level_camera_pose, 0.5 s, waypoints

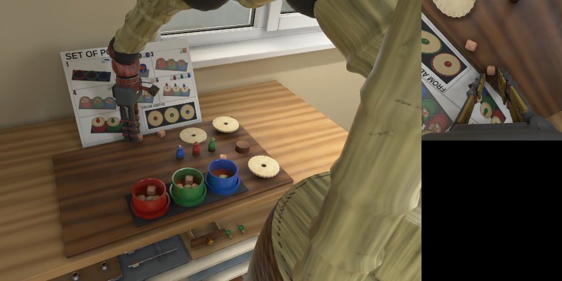R -217 608 849, 0 100 1, -19 1 -98, 33. Base. Camera 651, 3 59 80, 100 -6 0
R446652462500600501481501402033 B500500500

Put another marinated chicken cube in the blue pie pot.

R446652462500600500481501402017
